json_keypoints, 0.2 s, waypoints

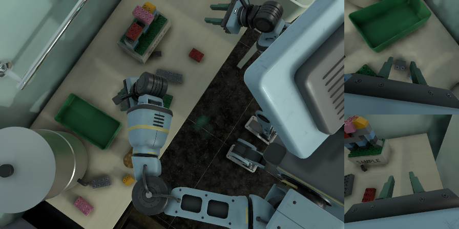R 549 -187 81, 80 15 -58, 18 -98 0, 41. L 638 238 41, 41 41 -82, 71 -71 0, 46. Base. Camera 409 249 1014, 6 -7 -100, -83 -56 -1
{"right": {"points": [452.8, -204.0, 151.0, 543.1, -156.8, 80.7, 554.1, -216.3, 81.0]}, "left": {"points": [588.6, 189.7, 139.2, 661.1, 215.1, 41.2, 614.6, 261.6, 41.0]}, "base": [0.0, 0.0, 0.000]}

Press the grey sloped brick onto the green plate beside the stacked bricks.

{"right": {"points": [452.9, -204.0, 150.9, 543.2, -156.8, 80.6, 554.2, -216.3, 80.9]}, "left": {"points": [588.9, 189.3, 127.7, 661.2, 214.6, 29.6, 615.1, 261.5, 29.8]}}
